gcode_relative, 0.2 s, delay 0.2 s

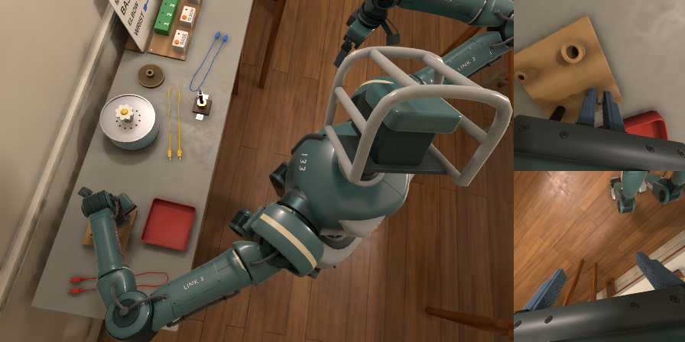R 233 -345 300, 0 0 -100, 0 100 0, 110. L 432 427 26, 1 0 -100, -12 -99 0, 12. Base. Camera 117 338 1026, 10 -29 -95, -75 -65 12

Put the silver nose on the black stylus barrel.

T2 G91 G1 X-0.4 Y0.1 Z11.3 A0.0 B0.0 C0.0 S0.0
